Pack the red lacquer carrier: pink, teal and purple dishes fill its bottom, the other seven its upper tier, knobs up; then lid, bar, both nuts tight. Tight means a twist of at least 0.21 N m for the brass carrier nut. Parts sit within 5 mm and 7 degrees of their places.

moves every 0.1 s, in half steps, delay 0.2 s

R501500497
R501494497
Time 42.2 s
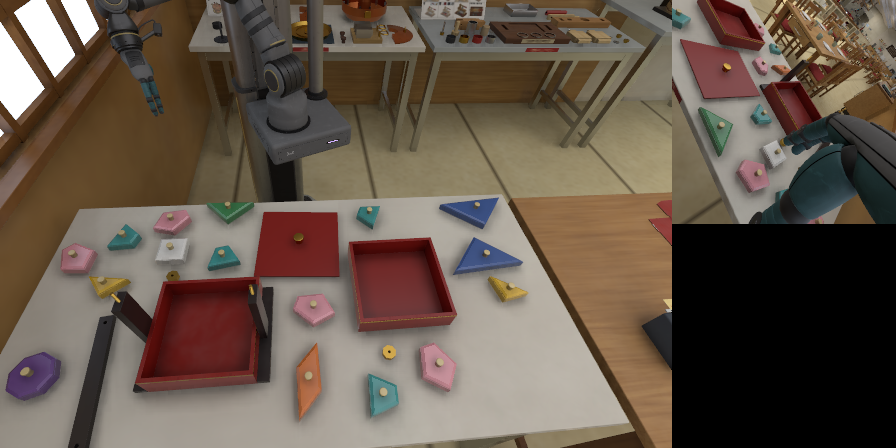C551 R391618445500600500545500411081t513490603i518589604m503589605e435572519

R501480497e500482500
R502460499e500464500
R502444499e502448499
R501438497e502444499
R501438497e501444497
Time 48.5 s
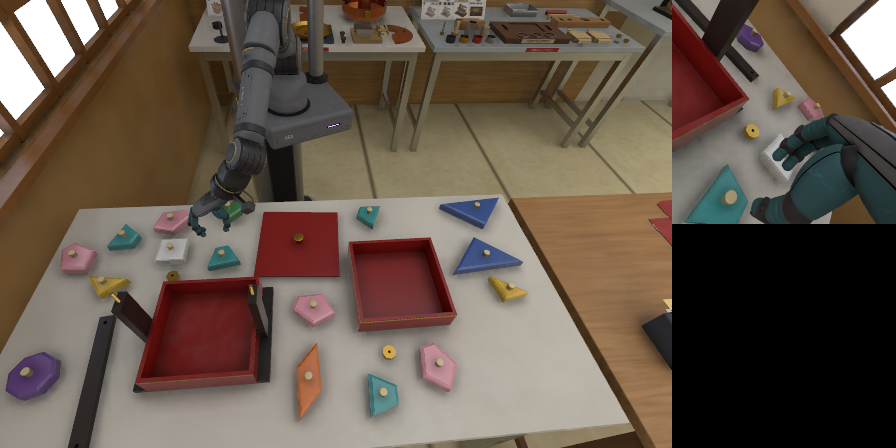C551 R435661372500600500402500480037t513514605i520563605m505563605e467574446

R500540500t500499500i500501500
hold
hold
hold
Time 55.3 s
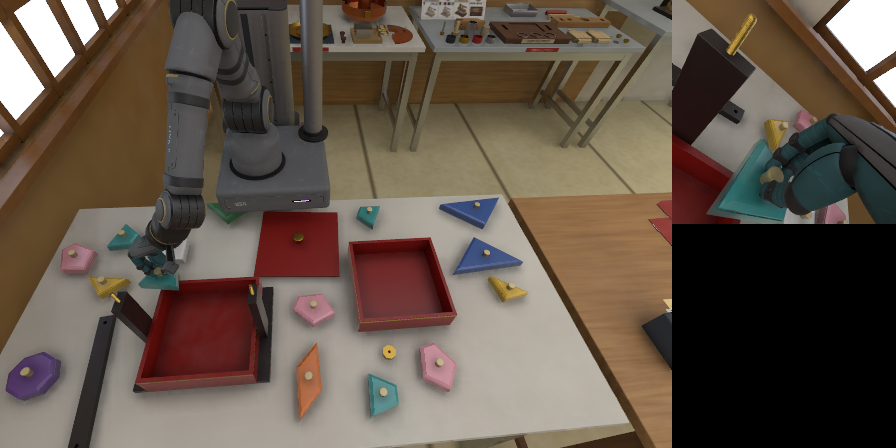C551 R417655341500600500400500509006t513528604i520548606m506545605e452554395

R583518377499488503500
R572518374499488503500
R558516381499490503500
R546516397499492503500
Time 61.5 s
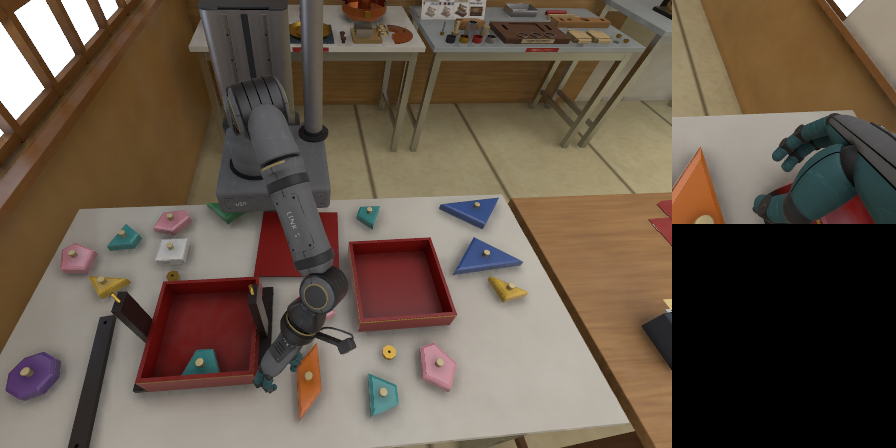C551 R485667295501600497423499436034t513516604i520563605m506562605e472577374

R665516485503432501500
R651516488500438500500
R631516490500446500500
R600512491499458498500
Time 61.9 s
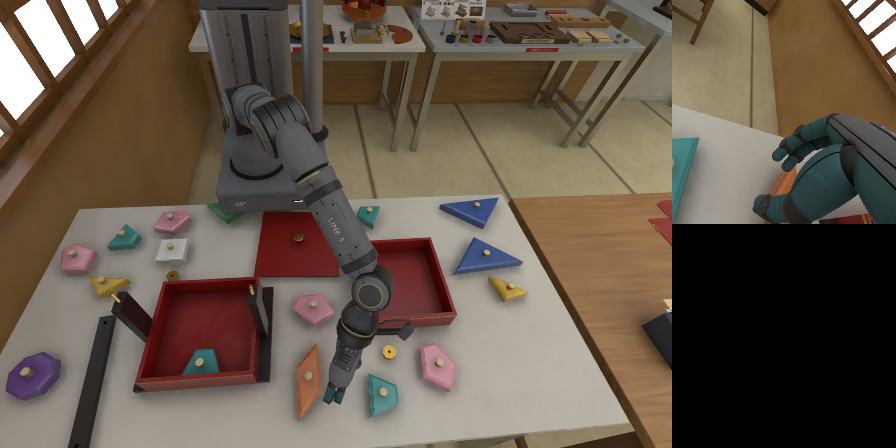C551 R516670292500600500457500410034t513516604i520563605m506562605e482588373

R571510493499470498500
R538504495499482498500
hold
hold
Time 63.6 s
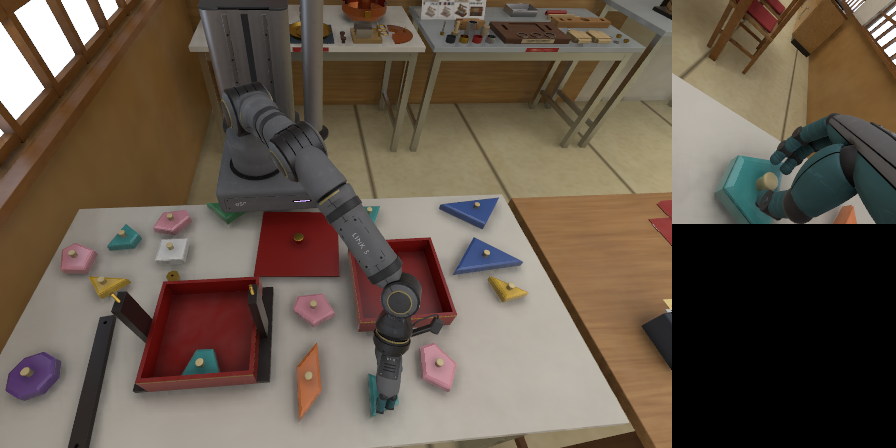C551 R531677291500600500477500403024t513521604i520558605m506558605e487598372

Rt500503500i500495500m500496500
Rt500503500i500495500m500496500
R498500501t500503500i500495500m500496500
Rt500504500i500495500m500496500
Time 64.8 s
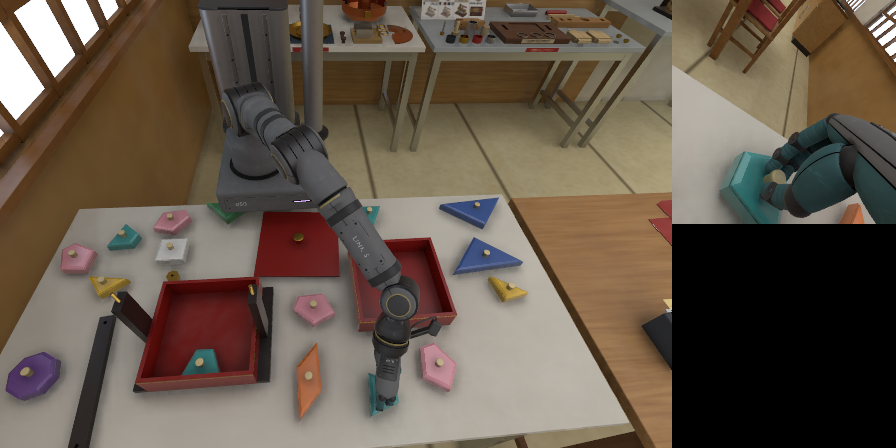C551 R531679291500600500477500403009t513527604i520547605m505550605e487600372

R497478499
R498456501
R483442502500504500500
R459438504500514500500e475440505
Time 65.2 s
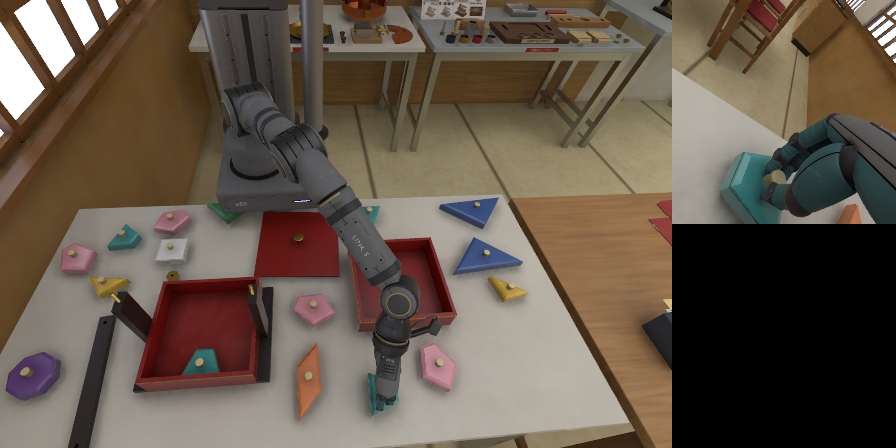C551 R530676291500600500477500403009t513527604i520547605m506550605e487598373

R421444509500526500500t501506498e462426505
R383450516500538500500t501507498i499496499m499496498e451414511
R354454521500548500500t501508498e446414514
R339458522501554502500
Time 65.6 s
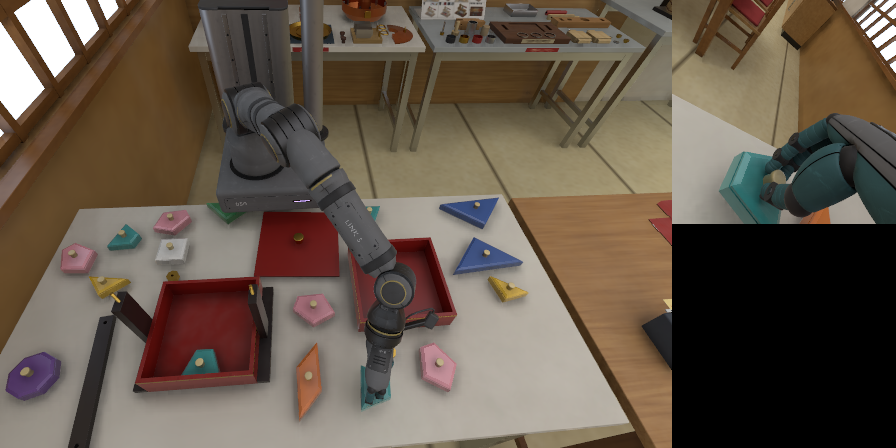C551 R520667293500600500466500406008t513528604i520547605m505550605e482586374

R333460523501556502500
R330462523501558502500
R329462525499558503500
R329464525499558503500
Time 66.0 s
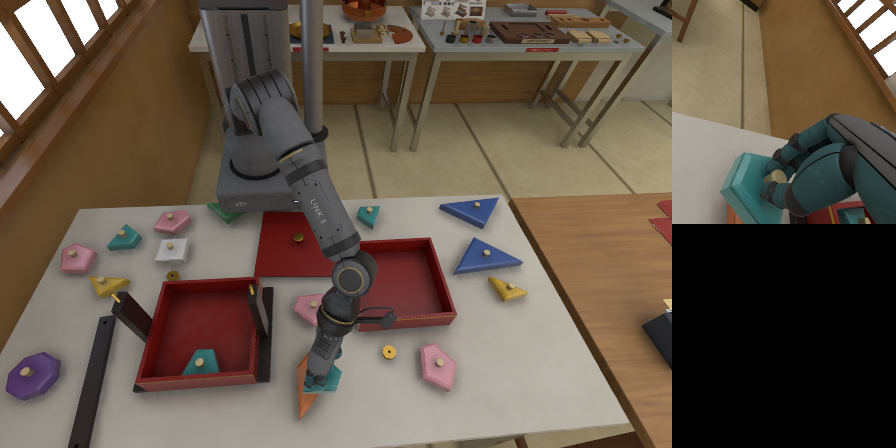C551 R494661296500600499439499421008t513528604i520547606m505549605e473574377

R332464531499558503500
R334466543501562502500
R347468566501564502500
R361474592501568502500
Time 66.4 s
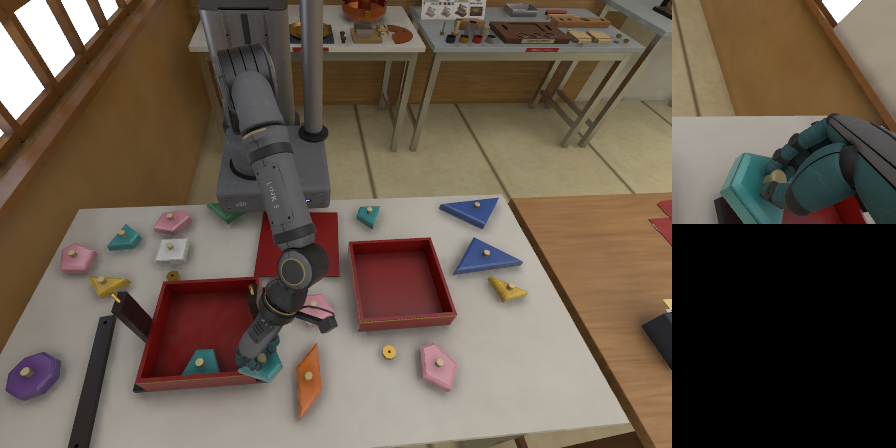C551 R466655301499600499417498445007t513528604i520547606m505549605e465566381

R384490616501570502500
R400508635501572502500e476464540
R419526636501568502500e481474531
R437536626502562504500
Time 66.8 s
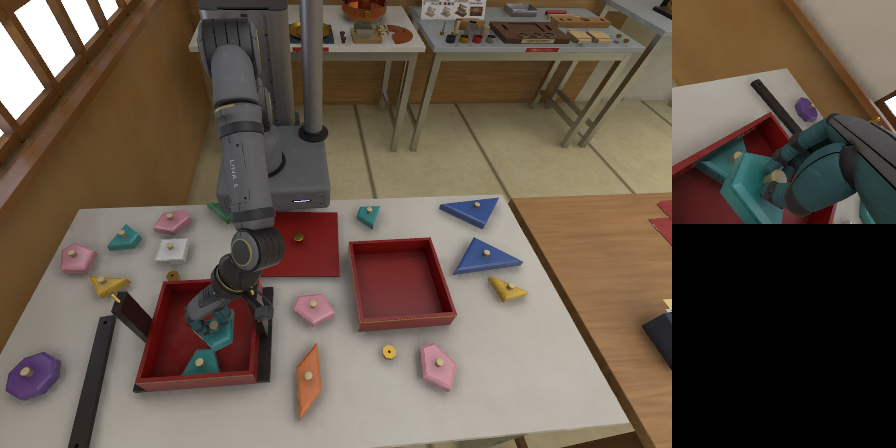C551 R446653318498600499402498481007t513528604i520547606m505549605e461559388

R455538605501550502500
R470532578503536501500
R482522551503522501500
R490512528t499507498
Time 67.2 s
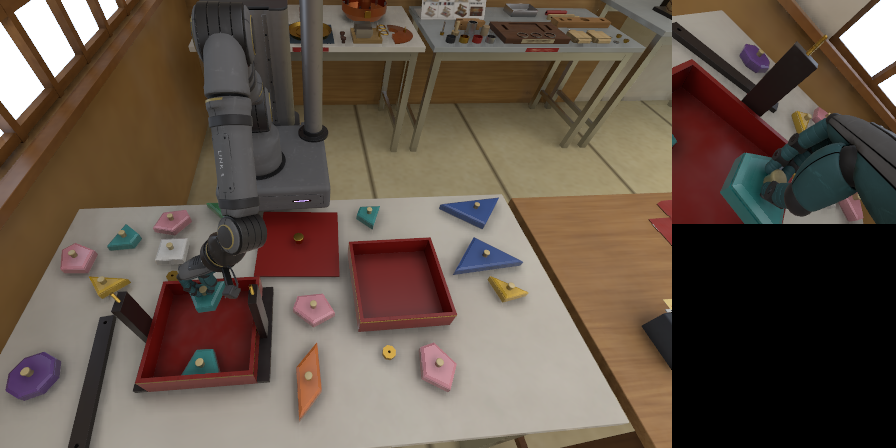C551 R437658337497600500401497511007t513528604i520547606m505549605e459556391

hold
R497502504500502500500
hold
hold
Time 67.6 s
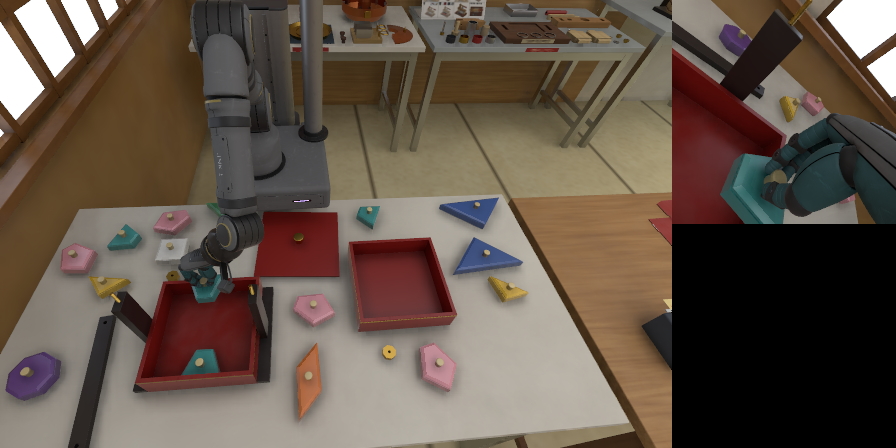C551 R436660340497600501401497516007t512528604i520546605m505549605e459556391

R498514496501504497500
R495528496499506494500
R496536497499506494500
R497538504
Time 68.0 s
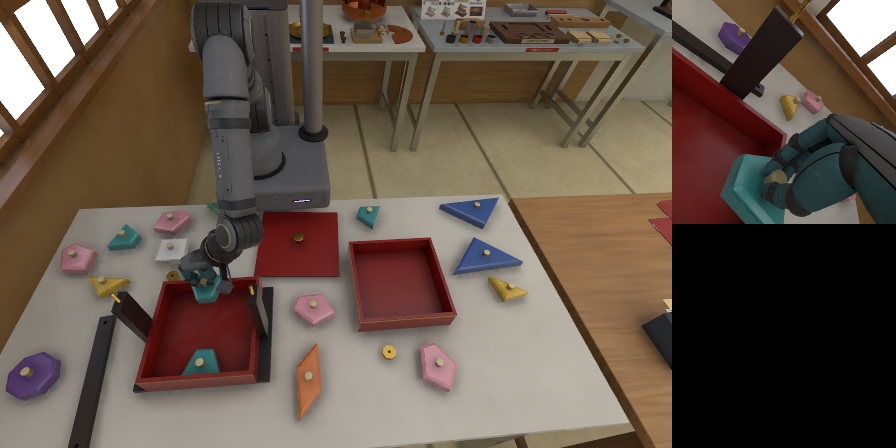C551 R436662340498600501402498517007t512528604i520546605m505549605e459557390

R498536505
R498538505
R499538503
R498540501
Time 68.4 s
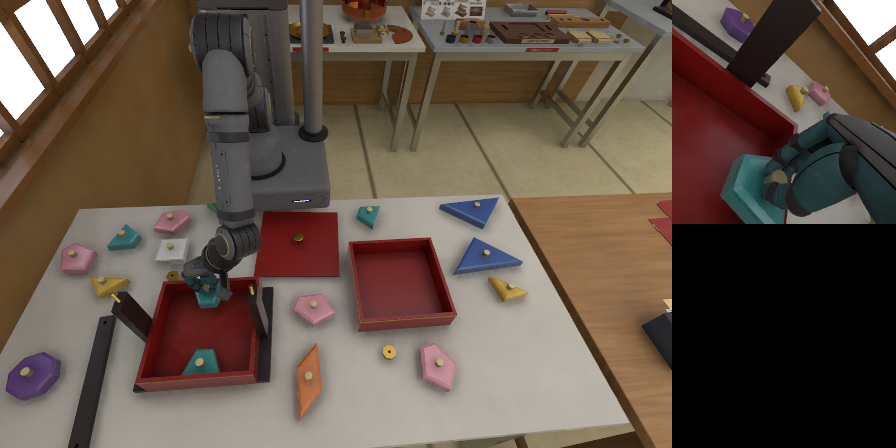C551 R435668340500600500402500519007t512528604i520546605m505550605e459560386

R499536498
R499532498
R500520500
R500510500
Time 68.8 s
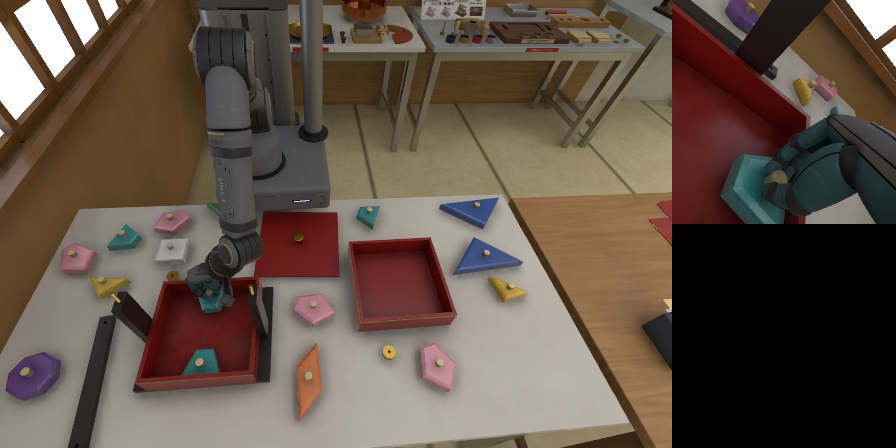C551 R435674340500600500402500519007t512528604i520546605m505550605e460563383

R498504501t501507498
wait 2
R498502501500502500500t501505498m500497499
R500502500500504500500t500502500i500499500m500499500
R500500500t500499500i500501500m500501500
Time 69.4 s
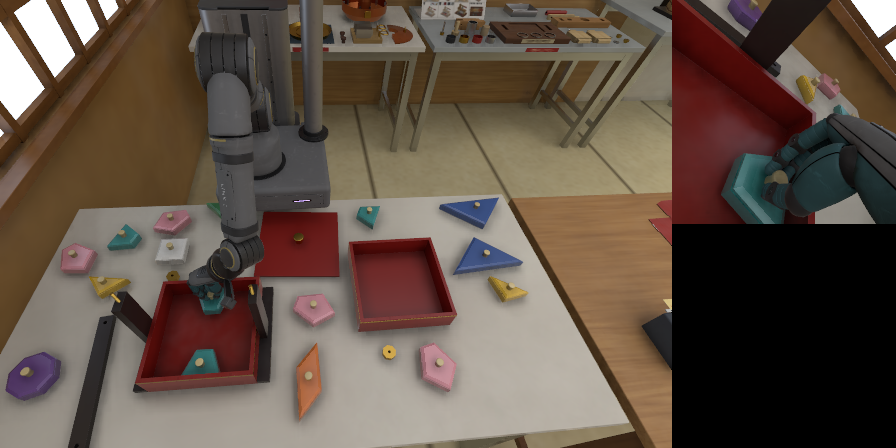C551 R435676340500600500402500519007t512528604i520546605m505549604e460564382

R500496500500504500500t500499500i500502500m500502500
R497478499500504500500t500498500i500503500m500502500
R489456504500508500500t500498500i500503500m500503500
R460444522500522500500t500494500i500508500m500506500
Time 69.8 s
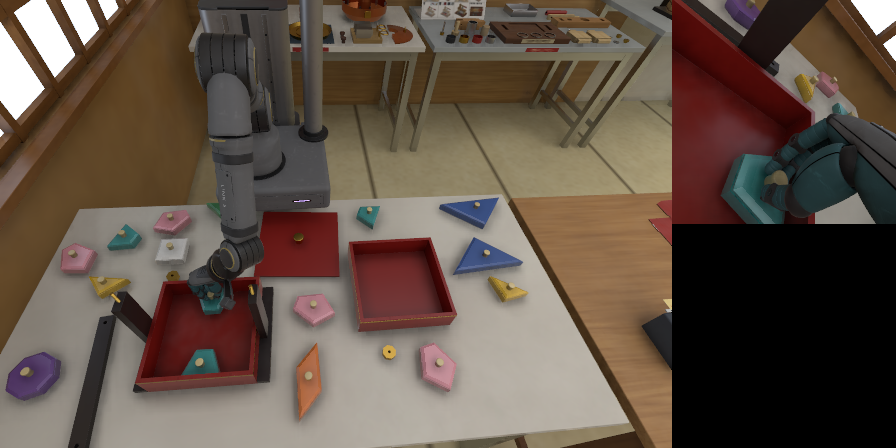C551 R436676341500600500402500521009t512526604i520547605m505550604e460564382

R427444542500538500500t501490500i500514500m500512500
R393462568502554499500t501492500m500509501
R373480584502566499500
R361496597502570499500m501501500e439494509
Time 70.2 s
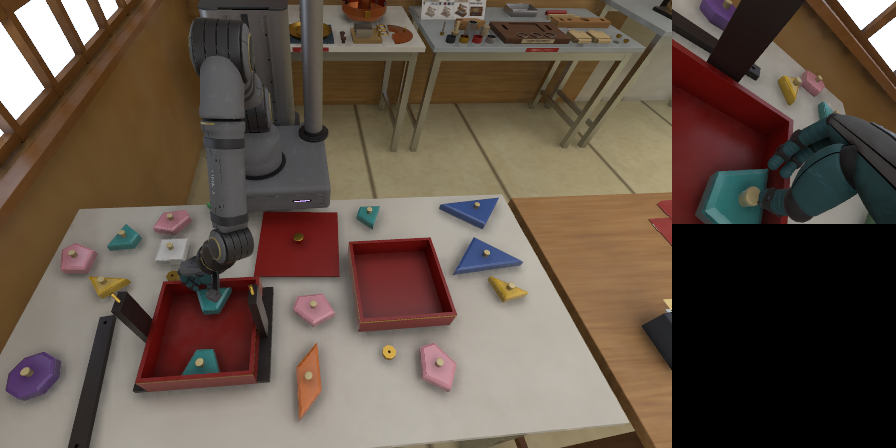C551 R428667345500600499406500534027t512519604i520558605m505560605e456559387

R357506601500572500500
R357512601500574500500
R356516600500574500500
R355518598501574502500
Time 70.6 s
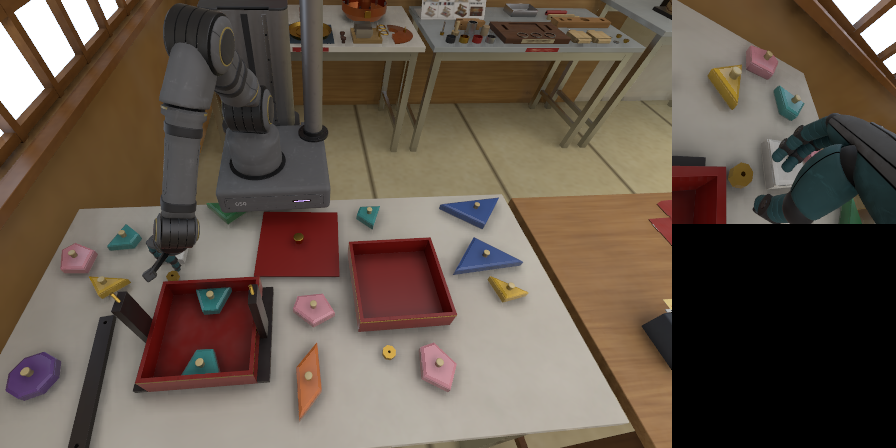C551 R406667360500600500427500568034t512516604i520562605m506562605e446559388

R356518595501572502500
R366518589501566502500
R383516578500558500500
R410512561500546500500
